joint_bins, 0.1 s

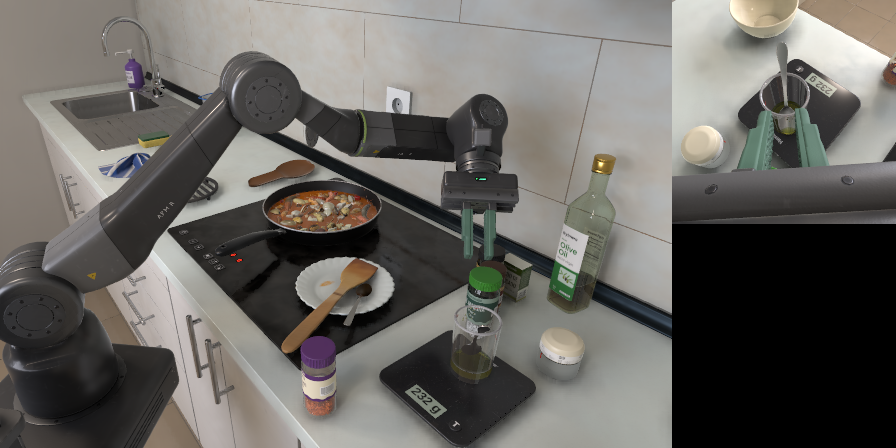R joints 60 60 41 -43 104 -62, 196 -634 184, -76 0 -64, 0 100 0, 18. Torso joints 471. Camera -466 -513 573, 87 12 -47, 14 -99 -1

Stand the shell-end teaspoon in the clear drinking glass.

128 128 128 128 128 128 43 128
